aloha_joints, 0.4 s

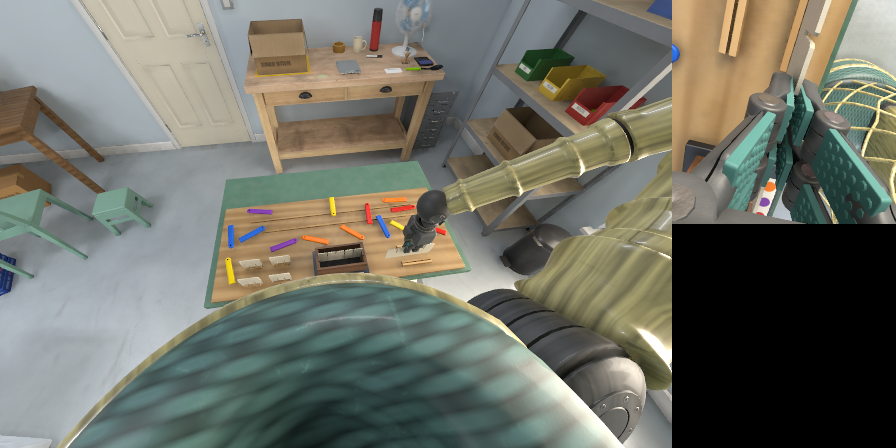R joints 138 63 3 142 -113 -50 -11, 399 -366 154, 0 -2 -100, -99 12 0, 2. Torso joints 833. Base. Head -15 57. Camera 118 -21 849, 53 -14 -83, -26 -97 0
[2.403, 1.104, 0.056, 2.476, -1.979, -0.878, -0.193, 0.02, 0.833, 0.000, 0.000, 0.000, -0.264, 0.987]

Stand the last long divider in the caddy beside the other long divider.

[2.152, 0.898, 0.383, 2.493, -1.947, -0.898, 0.068, 0.00, 0.833, 0.000, 0.000, 0.000, -0.263, 0.987]
